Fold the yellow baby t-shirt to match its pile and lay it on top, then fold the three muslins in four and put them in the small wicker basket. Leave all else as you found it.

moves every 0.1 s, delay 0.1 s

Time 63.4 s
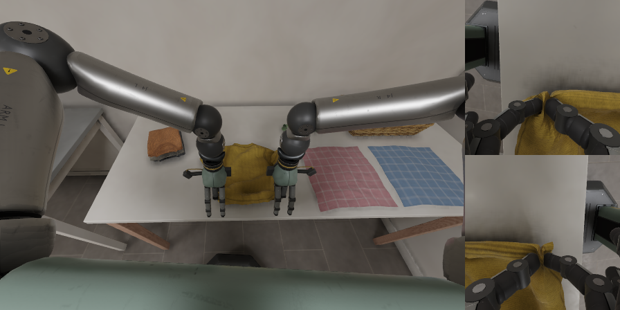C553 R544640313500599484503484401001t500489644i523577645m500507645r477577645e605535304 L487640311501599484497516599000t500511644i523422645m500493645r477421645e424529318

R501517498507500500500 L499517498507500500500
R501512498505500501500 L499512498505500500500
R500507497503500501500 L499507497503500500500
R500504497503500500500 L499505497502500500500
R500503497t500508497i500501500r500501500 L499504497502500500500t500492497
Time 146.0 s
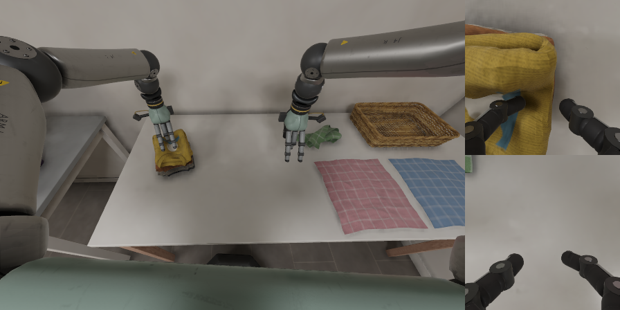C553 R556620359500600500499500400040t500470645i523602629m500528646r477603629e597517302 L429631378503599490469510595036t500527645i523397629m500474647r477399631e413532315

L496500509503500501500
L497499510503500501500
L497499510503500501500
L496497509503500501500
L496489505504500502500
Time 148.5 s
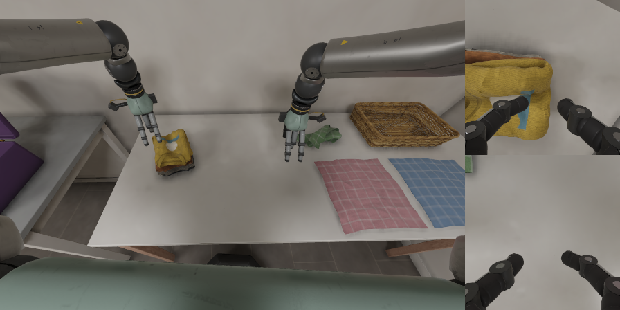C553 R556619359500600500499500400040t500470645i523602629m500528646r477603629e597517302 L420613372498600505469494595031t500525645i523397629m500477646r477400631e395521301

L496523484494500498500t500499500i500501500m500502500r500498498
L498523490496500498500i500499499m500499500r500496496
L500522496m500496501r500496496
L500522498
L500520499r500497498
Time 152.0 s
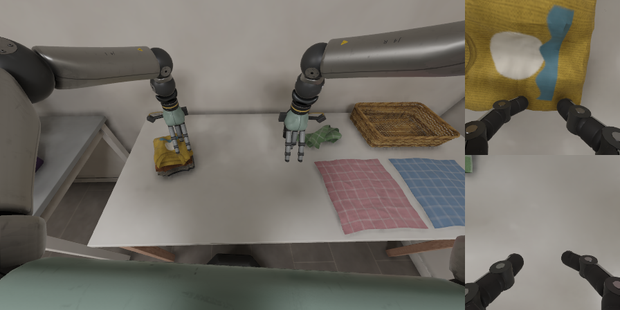C553 R556620359500600500499500400040t500470645i523602629m500528646r477603629e597517302 L445627375501600499469502595030t500525645i523397629m500477647r477397629e410532314

L516478491500502500500e508486499
L529488484500505501500
L535492480501506501500
L537492479501506500500
L537493479500506500500
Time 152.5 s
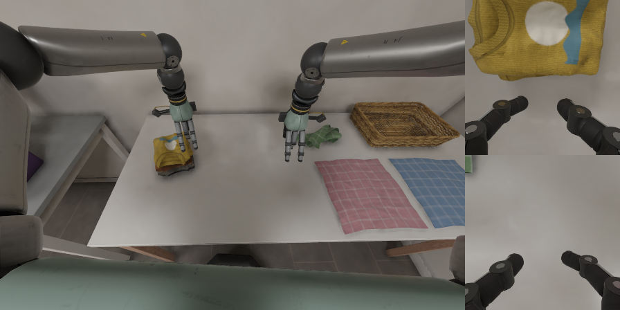C553 R556619359500600500499500400040t500470645i523602629m500528646r477603629e597517302 L457618368500600500475500597030t500525644i523397629m500477647r477397629e412525313

L536493480500506500500
L537492480500506500500e520490503
L534492482501506500500e520489502
L521495488e513495502
Le505499501
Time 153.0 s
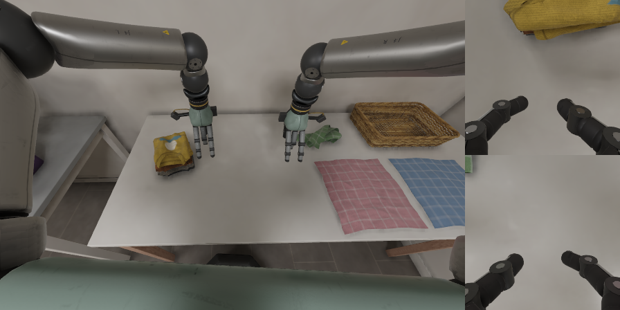C553 R556620359500600500499500400040t500470645i523602629m500528646r477603629e596517302 L476615359499600501486499599030t500525644i523397629m500477647r477397629e420520314

hold
hold
hold
L500499498
B500498500
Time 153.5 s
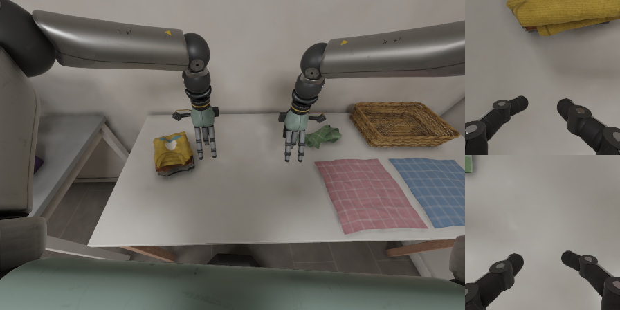C553 R556620359500600500499500400040t500470645i523602629m500528646r477603629e597517302 L476615358500600500486500599030t500525644i523397629m500477647r477397629e421520314

L500499499 B500493500
B500484500
B499475500
B498467500
B498459500
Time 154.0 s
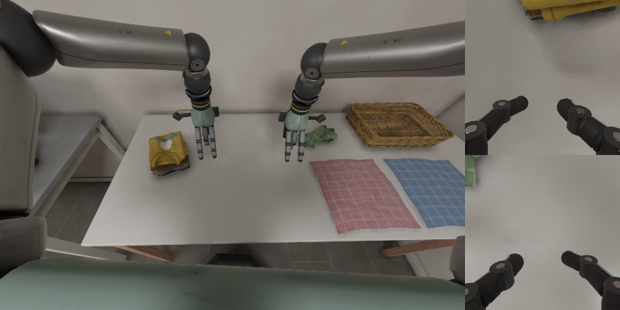C553 R557619359501600500499500400040t500470645i523602629m500528646r477603629e596517302 L477615358500600500486500599030t500525644i523397629m500477647r477397629e421519314

B498453500
B498448500
B498442500
B498438500
B497433499
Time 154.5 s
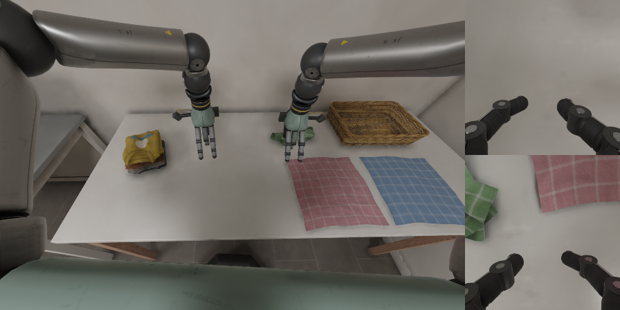C553 R557619359500600500499500400040t500470645i523602629m500528646r477603629e594517303 L477615358500600500486500599030t500525644i523397629m500477647r477397629e418520314

B497432499
B497430500
B497431500
B497430500
B498433500
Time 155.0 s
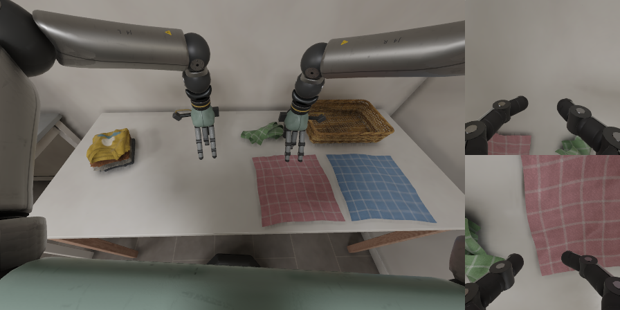C553 R556620359500600500499500400040t500470645i523602629m500528646r477603629e593517303 L477615358500600500486500599030t500525644i523397629m500477647r477397629e417519314

B498436499
B498439499
B498444500
B498450500
B498456500
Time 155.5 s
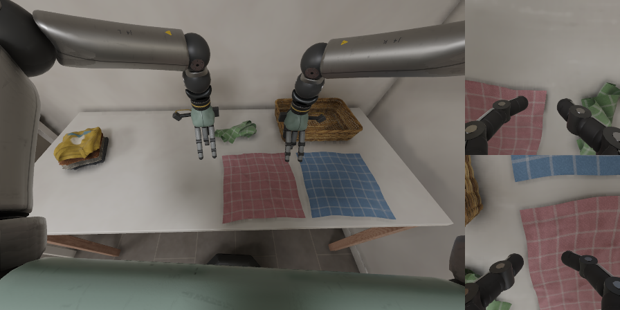C553 R556620359500600500499500400040t500470645i523602629m500528646r477603629e593517303 L476615358499600500486500599030t500525644i523397629m500477647r477397629e418520314

B498462500
B499470500
B499477500
B499486500
hold
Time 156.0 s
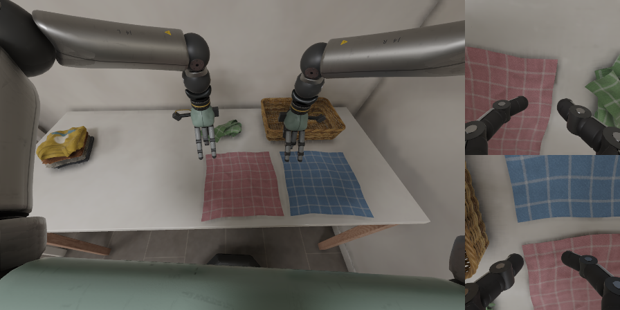C553 R556620359500600500499500400040t500470645i523602629m500528646r477603629e595517303 L476615358499600500486500599030t500525644i523397629m500477647r477397629e419520314

hold
hold
hold
hold
hold
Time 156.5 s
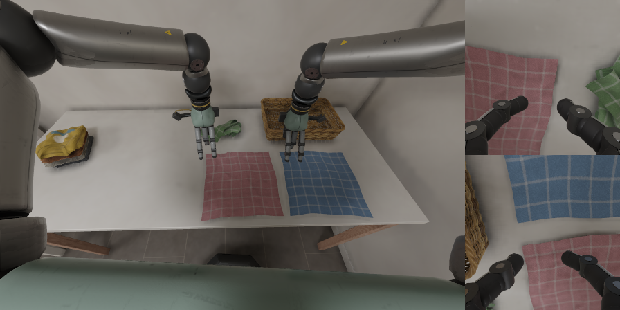C553 R556620359500600500499500400040t500470645i523602629m500528646r477603629e597517302 L477615358500600500486500599030t500525644i523397629m500477647r477397629e422520314

hold
hold
hold
R495503484t500504500m500497500e508509500 L499505483m500502499
R492507469499499500500t500505500m500496500e516512497 L500510467t500497499i500502502m500507498r500502502
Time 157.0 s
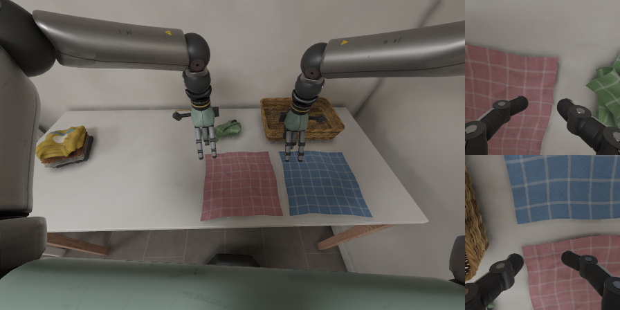C553 R556620358500600500499500400040t500470645i523602629m500528646r477603629e597517302 L477615358500600500486500599030t500525644i523397629m500477647r477397629e421520314

R491508463t500505500m500496500 L500512460499501500500t500500501i500501500m500501500r500500501
R491508463t500501500m500499500 L500511460t500498500i500501501m500503500
R490509463499499500500t500504499i500499501m500495499r500499501 L500512461t500500501i500499499m500497501
R490509464t500501500i500501500m500499500r500500499 L500513462499500499500
R490509464499499500500t500501500m500499500r500500499 L500513462r500499499
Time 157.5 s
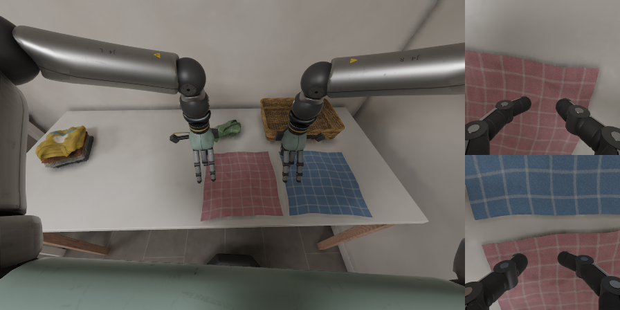C553 R551625339500600499501499400030t500475645i523602629m500523646r477602629e605521300 L477622337500600499487500599026t500524645i523398629m500480646r477398630e413522313

R490509464499499500500t500505499i500497502m500493499r500498502e503502499 L500512461499501500500m500499500e495505500
R490509464t500501500i500499501m500500501r500501499 L500512461e498505501
R491508463499499500500t500504499i500500499m500494499r500499502 L500512462498500500500e498508502
R491508464t500499501i500504496m500503501r500500499 L499513462r500498498e499508502
R491509466499499500500i500503498r500502498 L499513463499501500500
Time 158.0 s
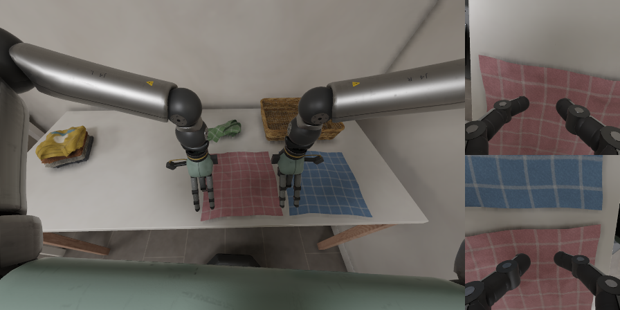C553 R546630320500600498503498400023t500478644i523600631m500519646r477601631e607523299 L477629317500600497487503599028t500524645i523397629m500478646r477399631e410526313

R494512470m500503501r500502498 L500514469
R497514477t500499500 L500514477
R499516480 L499515480
R500515481 L499515481
R499515481 L499515481
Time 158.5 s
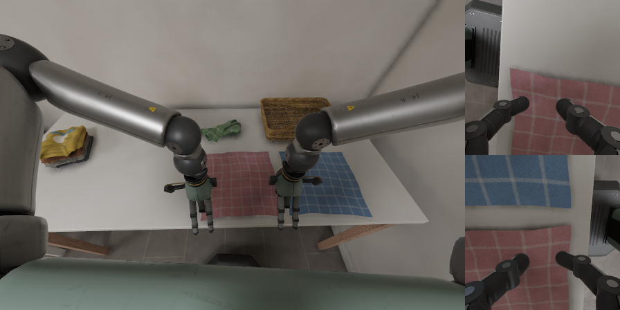C553 R544637306500600497503497400027t500477645i523602630m500522647r477603629e606527301 L476637302500600497488503599028t500524645i523397629m500478646r477399631e412531315

R499514481 L499515481
R500509488 L500509488
R500503495 L500502495
hold
hold
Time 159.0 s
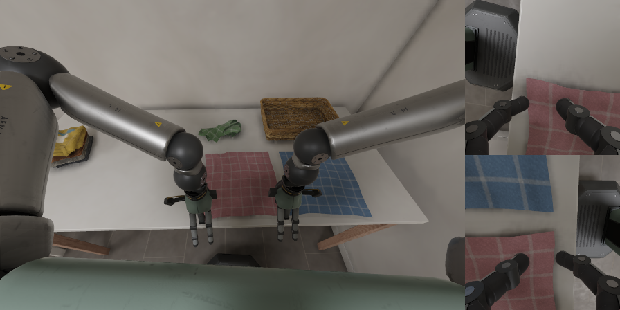C553 R544642300500600497503497400027t500477645i523602630m500522647r477603629e606532303 L476642296500600497488503599028t500524645i523397629m500478646r477399631e414536317

hold
hold
R500499500 L500500500
hold
L500500500
R500500499
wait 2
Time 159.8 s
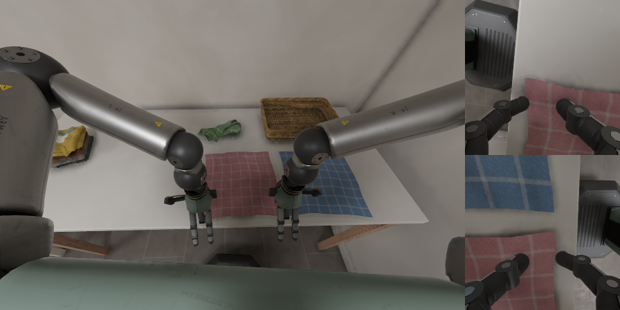C553 R544642300500600497503497400027t500477645i523602630m500522647r477603629e606532303 L476642297500600497488503599028t500524645i523397629m500478646r477399631e414536317

R500505499e497501502 L500505497
R500510498 L500511495
R499512497 L500513495
R500512497 L500512495
R500508498 L500508496
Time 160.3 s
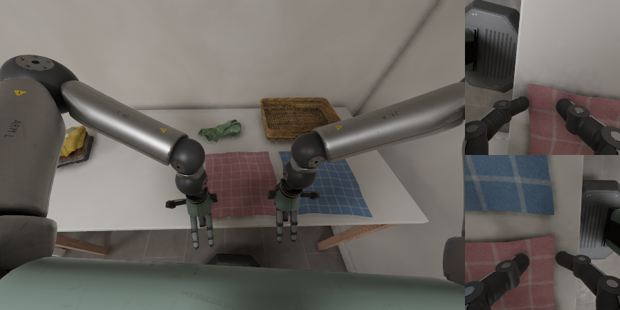C553 R544647300501600497504497400027t500477645i523602630m500522647r477603629e605534304 L476647295500600496488504599028t500524645i523397629m500478646r477399631e415540318

R499504499 L500504498
R499502499 L500502499
R500502499 L500502499
L500502499
hold
Rt500501501m500498500 Lt500499500m500501500r500498498
Rt500502500i500501499m500495499r500499501 Lt500498499i500501501m500504499r500499499
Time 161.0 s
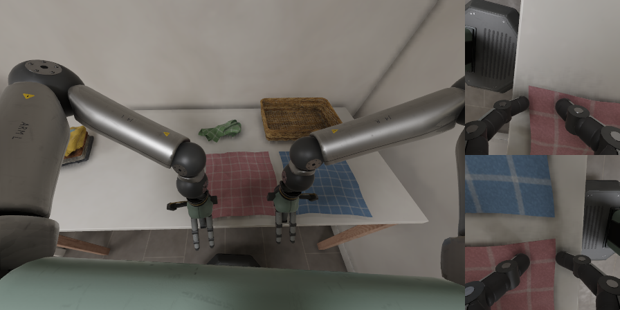C553 R544649300500600497504497400027t500477645i523602630m500522647r477603629e604536305 L477649295500600497488503599027t500523645i523397629m500478646r477399631e416542319

Rt500505499i500499501m500490497r500496504 Lt500494498i500504504m500509497r500501500
R500501499499500500500t500501500i500501499m500498500r500500501 Lt500500501i500500501m500501500r500498498
Rr500501499 Lt500497500i500502501m500504499r500498498
Rt500501500m500500501 Lt500502502i500499498m500497502r500495496
Rt500504499i500499500m500494498r500499500 Lt500502501
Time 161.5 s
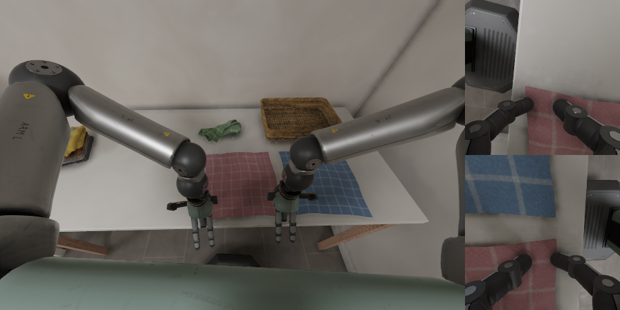C553 R544649300500600497503497400019t500480644i523601631m500517646r477601630e604536305 L477649295500600497488503599020t500520644i523399631m500483645r477401633e416542319

Rt500499501i500502498m500500501r500502498 Lt500497499i500497497m500504499r500497497
Rt500500501i500503497m500503501r500504496 Lt500500501i500496496m500500501r500498498
Rt500501501i500504496m500502501r500504496 Lr500498498
Rt500501500i500503497m500497499r500503497 Lt500498500i500496497m500504499r500498498
Rt500504499i500501499m500489497r500501499 Lt500493498i500499499m500512495r500501501
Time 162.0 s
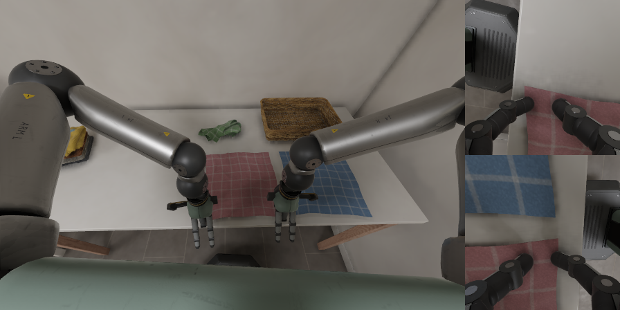C553 R544649300500600497503497400018t500481644i523599632m500517647r477599632e604536305 L477649295500600497488503599019t500520644i523402633m500483647r477401632e416542319

Rt500508497i500498502m500484494r500498502 Lt500490497i500503502m500516494r500504504
Rt500506498i500495504m500489496r500495504 Lt500491497i500507505r500506505
Rt500499501i500505495m500506502r500505495 Lt500493498i500506505r500507505
Rt500498502i500504496r500504496 Lt500504503i500493494m500490505r500493494
Ri500507494r500507494 Lm500489505
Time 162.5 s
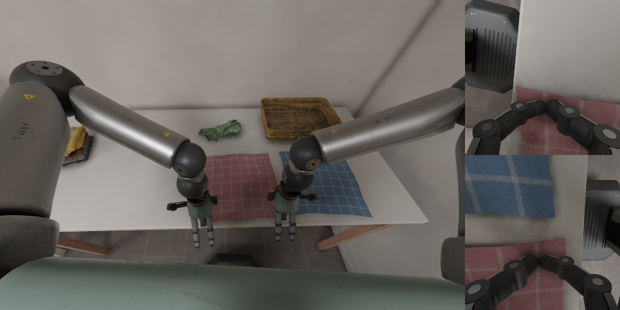C553 R544649300500600496503496400000t500486643i523596635m500504643r477596635e604536305 L477649294500600497488503599000t500512642i523406636m500497642r477406637e416542318

Rt500498503 Li500495496r500492493
Rt500498502m500502501 Lt500505503i500496496r500496496
hold
Rt500497502 Lt500505503i500496496
Li500498498
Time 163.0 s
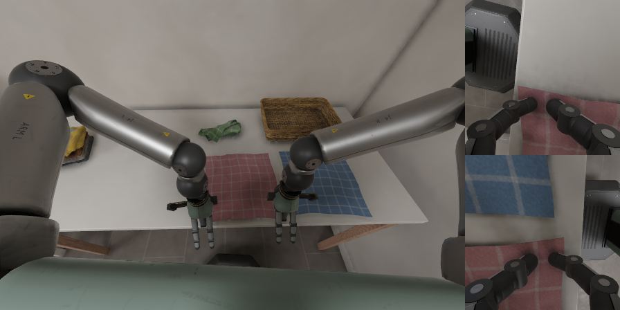C553 R544649300500600497504497400010t500486645i523603629m500514646r477603629e604536305 L477649295500600497488503599009t500513644i523401632m500487646r477398629e416542319

R500499499t500496502 L500499500t500506502e500497500
R500495499 L500496500t500507502e498494500
R500494500t500493501m500503500 L499495500t500509501i500498498m500497500e499495499
R499496500t500493499m500506500 Lt500508500i500495496m500493500
R499498500501500500500t500492499m500509500 L500498499501501500500t500507499m500490500
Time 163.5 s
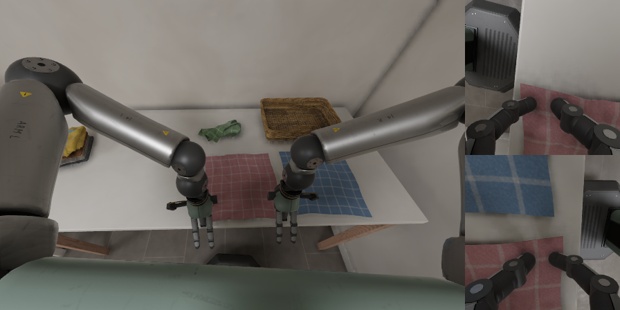C553 R544648300500600496504496400014t500482646i523603629m500515647r477603629e605535304 L477648295500600497488503599016t500519646i523403634m500486646r477397629e416540318

Rt500491499m500511500 L501499500t500508499m500489500
R500500501501500500500t500491499m500510500 L500500500501501500500t500507499m500490500
R500500501501500500500 L500500500501501500500i500498498
R500499500501500500500 L500499500501501500500
R500499500 L500499501501501500500
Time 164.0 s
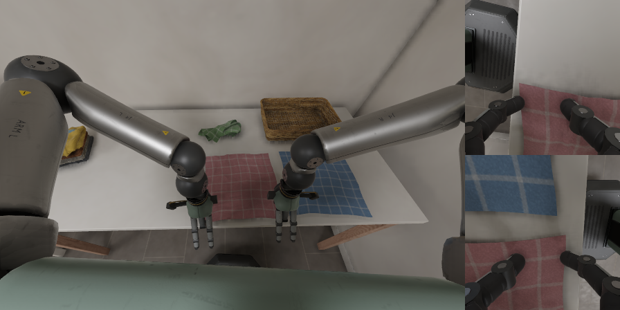C553 R544648300500600498504498400039t500471645i523603629m500528647r477603629e605535304 L477648295500600498490502599039t500529645i523399630m500472647r477397629e417540318

R500500501501500500500 L500499500501501500500i500498498
L500500500501501500500i500497497
R499501500501500500500 L500501500
R499502500 L500503499
R500504499 L500504499
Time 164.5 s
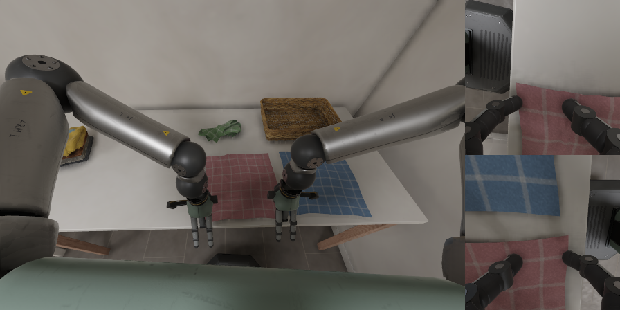C553 R543648301500600499504499400042t500469645i523603629m500529647r477603629e604535305 L477648296500600499492501600042t500530645i523399631m500471647r477397629e417540318

R500505499 L500504499
R500503499 L500503499
hold
hold
hold
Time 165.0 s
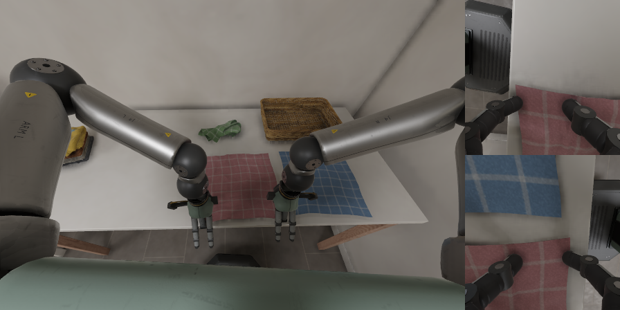C553 R544649301500600500504500400042t500469645i523603629m500529646r477603629e604537305 L477649296500600499491501600041t500530645i523399631m500471646r477397629e417541319

Rt500501500m500499500 Lt500499500i500498498m500500501
Rt500502500m500496500 Lt500497500m500503500r500501501
Rt500506499i500497503m500490498r500497503 Lt500493499i500501500m500509499r500503503
Rt500510498i500494505m500484496r500494505 Lt500489497i500503503m500515496r500506505
Rt500511498i500494505m500485496r500494505 L499502499t500488497i500506505m500515496r500506505
Rt500499501i500502498m500506502r500502498 Li500506504m500510498r500506505
Rt500495502 Lt500506502i500495496m500490503r500495496
